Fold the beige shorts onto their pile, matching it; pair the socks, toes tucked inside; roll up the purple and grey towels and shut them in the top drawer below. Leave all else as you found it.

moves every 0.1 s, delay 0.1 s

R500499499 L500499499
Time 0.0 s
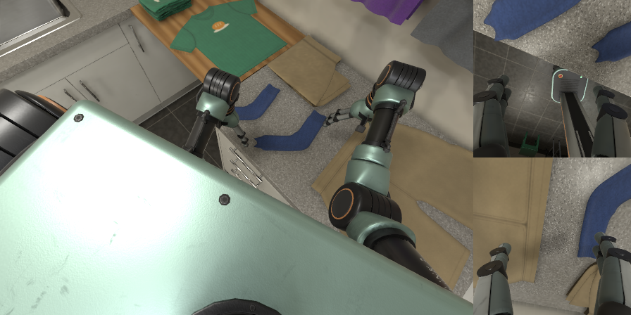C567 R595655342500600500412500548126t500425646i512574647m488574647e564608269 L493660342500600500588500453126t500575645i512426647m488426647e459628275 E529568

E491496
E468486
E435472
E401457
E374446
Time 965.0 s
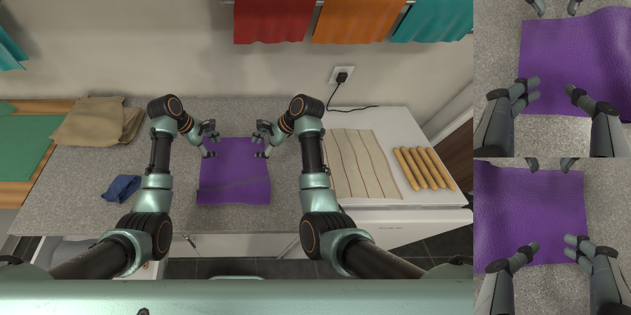C555 R521651371453588510498487599038t500472646i512527647m488527647e552615288 L482651371547588512501512401037t500528645i512474647m488473647e453615287 E500556

R501502521498501498500 L500502522499499502500
R502503522499500497500 L500503523499500502500
R502504522499500497500 L500504523498500503500
R501505521498501497500 L500505523497499503500
R501508520498501497500 L501508521498499503500
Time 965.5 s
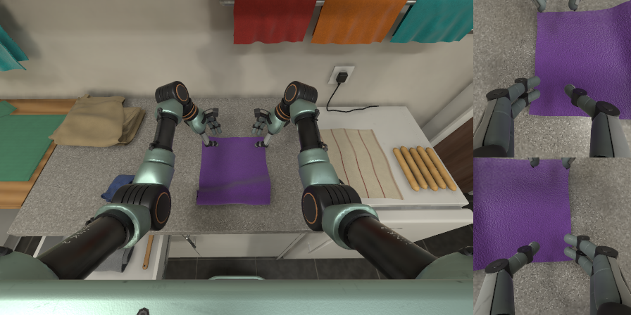C555 R521653383457590507498491600038t500472646i512527647m488527647e553605300 L482653383543590508501508400037t500528645i512473647m488473647e452604300 E500556

R501511517498500498500 L500511517499500502500
R501511511 L500511510500500502500
R500508504 L499508504
R500504499 L500504500
hold
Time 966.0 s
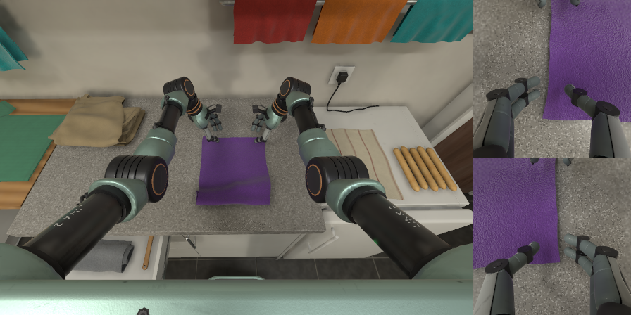C555 R521659389459591504498494600038t500472646i512527647m488527647e553596307 L482659389540591506501506400037t500528645i512473647m488473647e452596306 E500556

hold
hold
R498500499 L499500498
R496501500 L497501498500500499500
R494502500 L495503498
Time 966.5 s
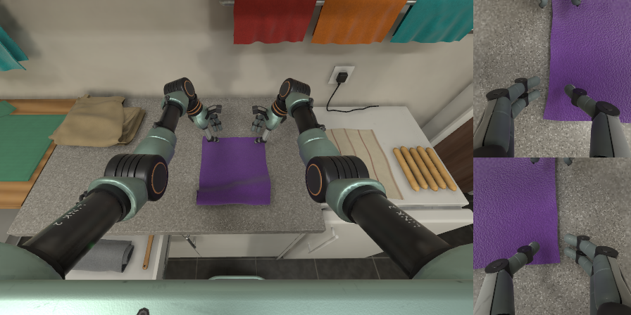C555 R521659389459591505498494600038t500472646i512527647m488527647e553596307 L482659390540591507501507400037t500528645i512473647m488473647e452596306 E500556

R494503500 L494503498
R494504500501500501500 L495504498500500499500
R495505499 L496505498
R497507498 L498506498
R499507498 L499506499
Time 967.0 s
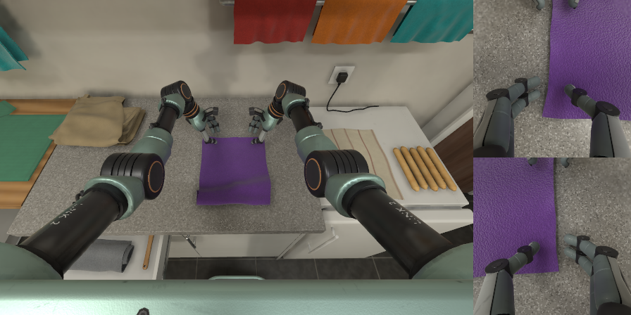C555 R518663390458591505498493600038t500472646i512527647m488527647e552593309 L479663390542591506501506400037t500528645i512473647m488473647e450595307 E500556

R500505498 L500506498
R501503498 L500503498
L500501497
hold
hold
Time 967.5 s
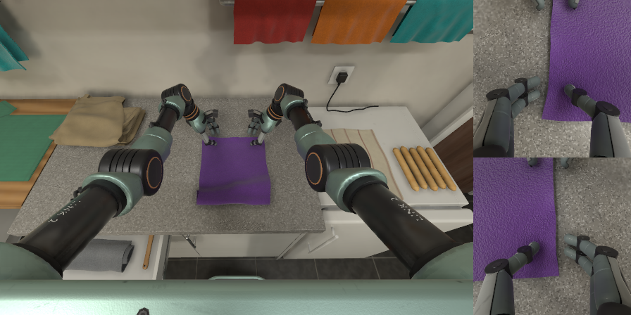C555 R518664391458591505498493600038t500472646i512527647m488527647e552591311 L479665390542591507501507400038t500528645i512473647m488473646e450593309 E500556

R501501496t500505500i500495500m500496500 L500501496501500500500t500496500i500505500m500504500
R501501494501500500500m500495500 L500500495m500505500
R500501493t500505500i500494500 L500500494t500496500i500506500
R500501493501500500500t500505500i500494500m500495500 L500500494501500500500t500496500i500506500m500505500
R500501494501500500500t500505500i500494500m500495500 L500500494t500496500i500506500m500505500
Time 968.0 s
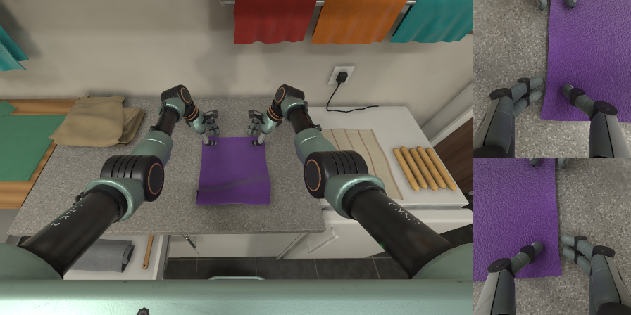C555 R518664390458590506498492600028t500477645i512521647m488523647e552596308 L479665389542591508501508400029t500524645i512479647m488476646e450598306 E500556

R500501493502500500500t500505500i500494500m500495500 L500500494501500500500t500496500i500506499m500505500
R500501493502500500500t500505500i500494500m500494500 L500500494502500500500t500496501i500506500m500505500
R500501494502500500500t500505500i500494500m500494500 L500500494502500500500t500496501i500505500m500505500
R500501494502500500500t500504501i500494500m500494500 L501500494502500500500t500496500i500505500m500505500
R500502494503500500500t500505500i500494499m500494499 L501501494503500500500t500495500i500505500m500505500
